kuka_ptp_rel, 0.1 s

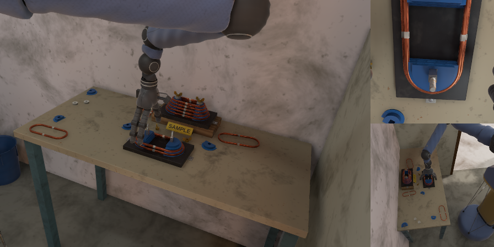R joints 78 77 -102 114 -68 -13 -36, 548 -544 83, 1 0 -100, -94 33 -1, 152, tips 0 -91 177, 15 89 178, -15 89 178. Torso joints 842. Base. Camera -435 -689 702, 86 0 -51, 5 -99 9

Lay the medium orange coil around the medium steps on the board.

PTP_REL {A1 0.61, A2 0.49, A3 0.68, A4 0.45, A5 -1.18, A6 0.53, A7 0.14}
GRIP(134.5)
SET_thumb({thumb_x 0.0, thumb_y 0.9, thumb_z 0.5})
SET_index({index_x 0.0, index_y -1.3, index_z 0.2})
SET_middle({middle_x 0.0, middle_y -1.2, middle_z 0.1})
